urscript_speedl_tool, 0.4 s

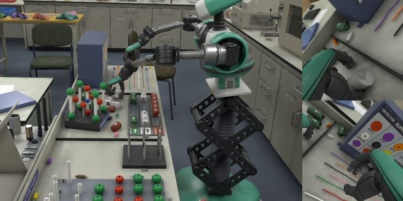R -101 609 2230, 0 100 0, -100 0 -2, 28, tips 15 25 124, 24 68 126, 6 69 125, -9 41 66, -21 39 59. L -180 745 2027, 0 100 0, 92 0 -38, 62, tips 15 -8 124, 23 -85 126, 7 -85 125, -10 -40 66, -22 -39 59. Base. Camera 1562, 1 36 93, 100 -3 0

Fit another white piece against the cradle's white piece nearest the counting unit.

speedl(in_tool([0.000, 0.000, 0.000, 0.00, 0.00, 0.00]), a=5) # right
rq_move(180) # right
set_thumb([0.000, 0.000, 0.000]) # right
set_index([0.000, 0.000, 0.000]) # right
set_middle([0.000, 0.000, 0.000]) # right
set_ring([0.000, 0.000, 0.000]) # right
set_little([0.000, 0.000, 0.000]) # right
speedl(in_tool([0.000, -0.038, -0.018, 0.00, 0.00, 0.00]), a=5) # left
rq_move(93) # left
set_thumb([0.000, 0.000, 0.000]) # left
set_index([0.000, 0.000, 0.000]) # left
set_middle([0.000, 0.000, 0.000]) # left
set_ring([0.000, 0.000, 0.000]) # left
set_little([0.000, 0.000, 0.000]) # left
set_base([0.000, 0.000, 0.000])
